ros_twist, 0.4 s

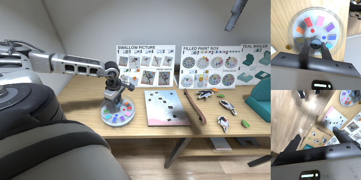R 403 30 475, 0 0 -100, 0 100 0, 110. L 305 393 79, 0 0 -100, -95 -30 0, 35. Base. Head 44 41. Camera 101 59 511, 54 52 -66, 70 -72 0

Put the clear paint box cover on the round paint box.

right_twist: {linear: {x: 0.000, y: 0.000, z: 0.000}, angular: {x: 0.00, y: 0.00, z: 0.00}}
right_gripper: {position: 0.110}
left_twist: {linear: {x: -0.002, y: 0.000, z: -0.044}, angular: {x: 0.00, y: 0.00, z: 0.00}}
left_gripper: {position: 0.000}
cmd_vel: {linear: {x: 0.000, y: 0.000}, angular: {z: 0.000}}
head: {pan: 0.00, tilt: 0.00}
